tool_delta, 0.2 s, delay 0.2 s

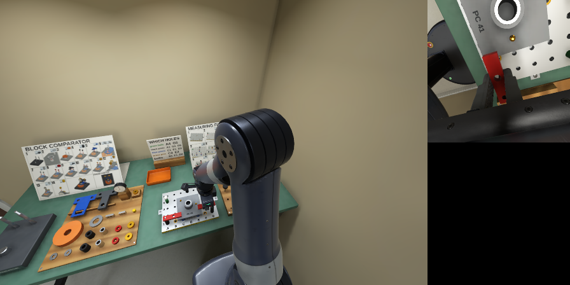R -34 639 347, 1 100 0, -24 0 97, 19. Base. Camera 706, 0 61 79, 100 0 0

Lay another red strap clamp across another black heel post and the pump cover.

R503498502500501498481 B500500500
